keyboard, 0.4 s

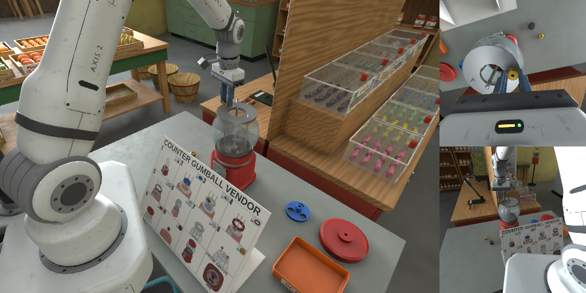R 31 388 732, 0 100 0, -60 0 80, 23. Base. Camera 722, 1 63 78, 100 -2 0

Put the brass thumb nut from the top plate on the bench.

> a1 r4 q3 x23
